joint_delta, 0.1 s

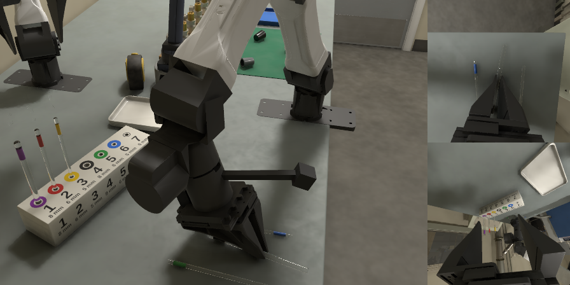R joints 34 -28 113 63 82 -14, 240 -163 190, 36 41 -84, -77 64 -1, 75. L joints 21 32 95 57 111 -80, 443 261 14, 8 35 -93, 98 -21 0, 9. Camera 823 287 491, -77 -19 -61, -23 97 0

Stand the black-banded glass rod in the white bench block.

L500500500500500499491
